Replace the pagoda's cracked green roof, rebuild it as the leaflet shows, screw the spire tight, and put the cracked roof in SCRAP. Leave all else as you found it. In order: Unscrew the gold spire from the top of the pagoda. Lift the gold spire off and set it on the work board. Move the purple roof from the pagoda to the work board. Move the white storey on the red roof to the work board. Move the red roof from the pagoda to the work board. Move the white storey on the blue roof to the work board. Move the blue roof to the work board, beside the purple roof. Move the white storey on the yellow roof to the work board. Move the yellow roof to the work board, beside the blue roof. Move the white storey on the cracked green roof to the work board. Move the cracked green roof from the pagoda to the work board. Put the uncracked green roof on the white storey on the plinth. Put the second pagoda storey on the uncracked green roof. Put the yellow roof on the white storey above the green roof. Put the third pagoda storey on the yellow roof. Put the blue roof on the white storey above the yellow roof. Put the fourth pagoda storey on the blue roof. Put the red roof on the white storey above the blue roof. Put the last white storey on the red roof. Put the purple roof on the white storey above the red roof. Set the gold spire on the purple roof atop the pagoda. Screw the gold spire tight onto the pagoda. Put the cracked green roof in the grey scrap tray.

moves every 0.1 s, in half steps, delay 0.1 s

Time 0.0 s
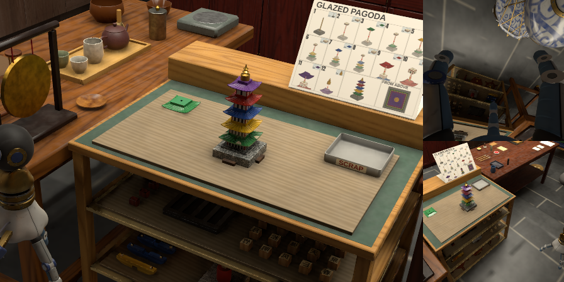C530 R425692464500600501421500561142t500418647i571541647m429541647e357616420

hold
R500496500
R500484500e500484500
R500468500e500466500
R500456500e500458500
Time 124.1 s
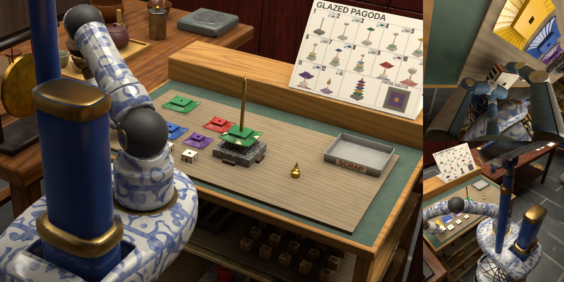C530 R435731673542588476576452457041t500516616i532515649m469515648e428634619

R496538502
R503518500
hold
hold
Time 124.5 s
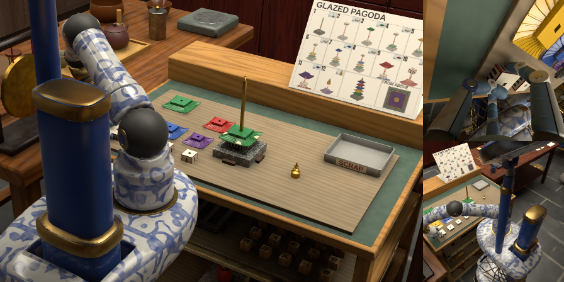C530 R433738674541588477577453456041t500516616i532515648m469515648e426640622

Ri508504500m491505500
Ri512507500m488507500
Ri512507500m488507500
Ri507505499m491506499
Ri500501499m499502499
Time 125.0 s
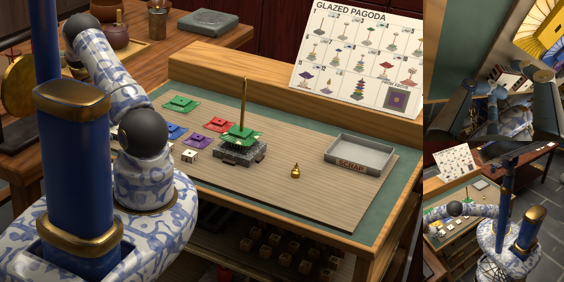C530 R434739674541588477577453456057t500516616i542521649m459521648e426640622

Ri496500499m503500499
Ri496500499
Rm503500499
R500500500
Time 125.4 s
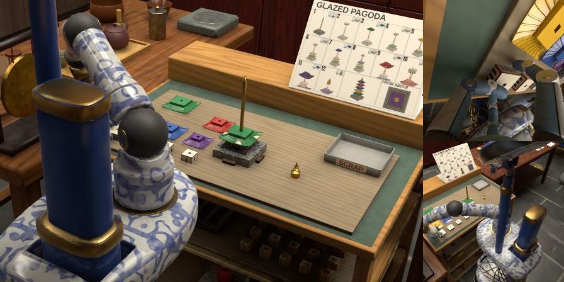C530 R434738674541588477577453456055t500516616i540522647m460522647e426640622

hold
hold
hold
R500480500
R504458498
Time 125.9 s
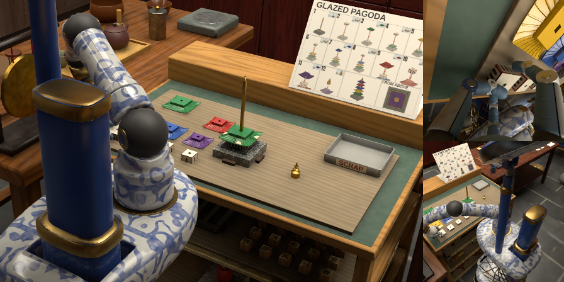C530 R433738674541588477577453456054t500516616i539522647m461522646e426640622

R525442495
R548436493
R574452490
R594472485
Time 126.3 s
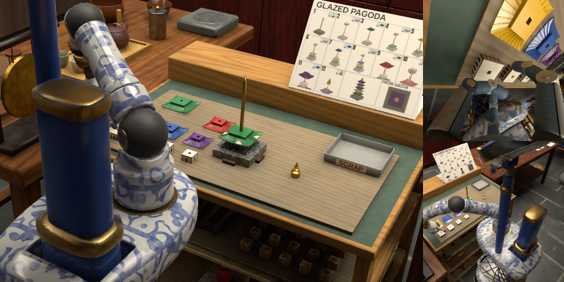C530 R441726673541588477577453456054t500516616i539522647m461522646e431629618

R601480483
R601482483500500500500
R601482486
R601482486500500500500
